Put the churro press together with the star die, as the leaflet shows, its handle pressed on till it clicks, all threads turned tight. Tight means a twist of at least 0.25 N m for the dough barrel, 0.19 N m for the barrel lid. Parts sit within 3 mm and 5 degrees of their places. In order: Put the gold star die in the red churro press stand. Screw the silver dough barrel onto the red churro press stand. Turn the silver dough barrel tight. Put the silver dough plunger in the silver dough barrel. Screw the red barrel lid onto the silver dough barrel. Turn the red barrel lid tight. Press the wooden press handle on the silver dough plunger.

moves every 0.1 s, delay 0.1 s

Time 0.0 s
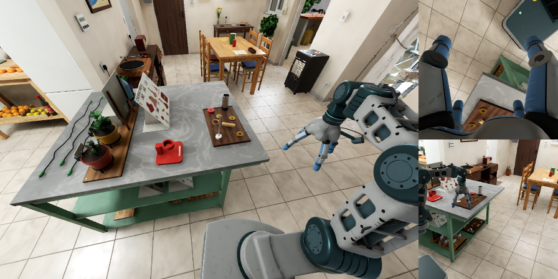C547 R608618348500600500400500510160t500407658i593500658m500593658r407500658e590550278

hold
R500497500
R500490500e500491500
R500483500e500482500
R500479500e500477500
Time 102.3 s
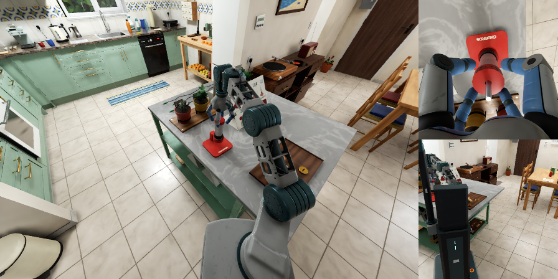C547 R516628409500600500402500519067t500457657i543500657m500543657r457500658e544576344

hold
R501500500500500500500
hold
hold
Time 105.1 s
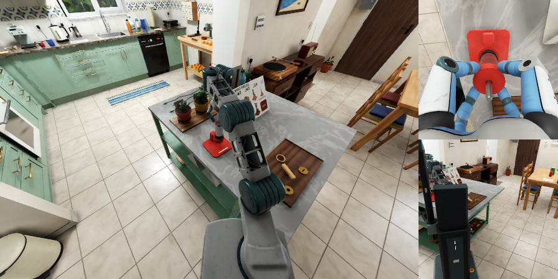C547 R516629409500600500597500474052t500466657i536500657m500537657r464500657e523573347

R502500498499547500500
R502500498499538499500
R502500498500527499500
R502500498500518500500i483499494m501487496r511499496
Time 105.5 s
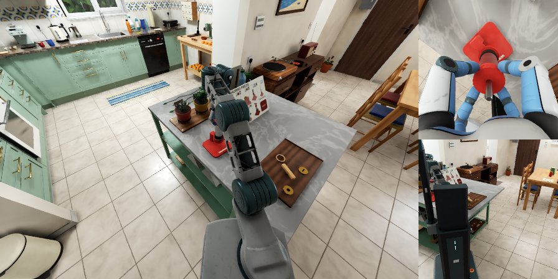C547 R516629409500600500555500417053t500465657i536500658m500536657r464500657e519573347

R502500499500509500500m501489497r511499497
hold
Ri485499495m501490497r512499497
R501501499499501500500i485499495m501490497r512499496
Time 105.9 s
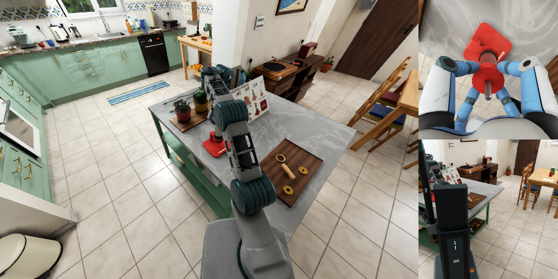C547 R516629409500600501546500411052t500465657i535500657m500536657r464500657e519573347

Ri485498495m501490497r512498496
Ri485498495m501490497r512498496
Ri485498495m501490497r511498496
R501500499t500505499i492499498m500495499r506499499
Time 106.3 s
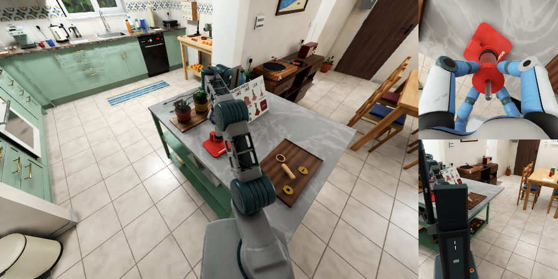C547 R516629409500600500546500411052t500465657i535500657m500536657r464500657e519573347

Rt500499500i499500500m500499500r500500501
R501499499t500498500i502500500m500502500r498500500
R501499499t500496500i504500500m500504500r496500500
R501497499500498500500t500495500i506500500m500506500r494500500
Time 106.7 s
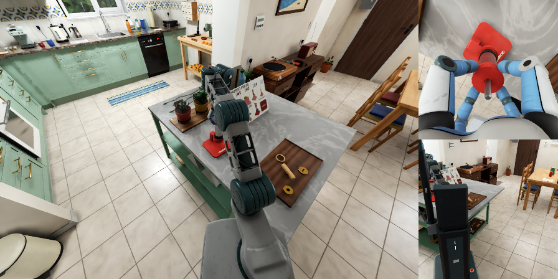C547 R516629409500600500545500411056t500462657i537500658m500537657r462500657e519573347

R501493500500493500500t500495500r495500500
R500490500500488500500t500497500r497500500
R500488500500484500500t500499500
R500486500500482500500
